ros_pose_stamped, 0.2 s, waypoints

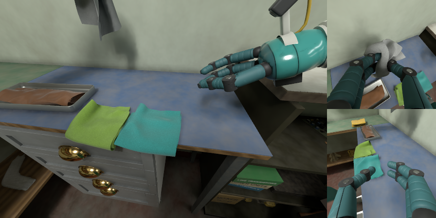R 433 -46 946, 24 84 -48, 96 -27 -1, 26, tips 0 -22 145, 12 21 146, -12 21 147. L 580 310 1155, 63 -30 -72, -44 -90 -1, 0, tips 0 10 146, 12 -4 146, -12 -4 147. Base. Head 9 40. Camera 192 13 1055, 76 11 -64, 15 -99 0
right_pose: {position: {x: 0.4331, y: -0.0462, z: 0.9464}, orientation: {x: -0.688, y: -0.517, z: -0.404, w: 0.308}}
right_gripper: {position: 0.0262}
right_thumb: {thumb_x: 0.0000, thumb_y: -0.0223, thumb_z: 0.1453}
right_index: {index_x: 0.0115, index_y: 0.0211, index_z: 0.1465}
right_middle: {middle_x: -0.0115, middle_y: 0.0207, middle_z: 0.1468}
left_pose: {position: {x: 0.5801, y: 0.3098, z: 1.1548}, orientation: {x: 0.902, y: -0.212, z: 0.366, w: 0.080}}
left_gripper: {position: 0.0000}
left_thumb: {thumb_x: 0.0000, thumb_y: 0.0095, thumb_z: 0.1458}
left_index: {index_x: 0.0115, index_y: -0.0036, index_z: 0.1459}
left_middle: {middle_x: -0.0115, middle_y: -0.0040, middle_z: 0.1473}
base: {forward: 0.0000, left: 0.0000, turn_left: 0.000}
head: {pan: 0.150, tilt: 0.698}

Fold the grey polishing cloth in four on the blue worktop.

right_pose: {position: {x: 0.4308, y: -0.0545, z: 0.9520}, orientation: {x: -0.683, y: -0.498, z: -0.434, w: 0.314}}
right_gripper: {position: 0.0260}
right_thumb: {thumb_x: 0.0000, thumb_y: -0.0223, thumb_z: 0.1452}
right_index: {index_x: 0.0115, index_y: 0.0213, index_z: 0.1464}
right_middle: {middle_x: -0.0115, middle_y: 0.0205, middle_z: 0.1468}
left_pose: {position: {x: 0.5707, y: 0.2799, z: 1.1752}, orientation: {x: 0.894, y: -0.210, z: 0.386, w: 0.085}}
left_thumb: {thumb_x: 0.0000, thumb_y: -0.0116, thumb_z: 0.1346}
left_index: {index_x: 0.0115, index_y: 0.0099, index_z: 0.1390}
left_middle: {middle_x: -0.0115, middle_y: 0.0131, middle_z: 0.1385}
base: {forward: 0.0001, left: -0.0001, turn_left: 0.000}
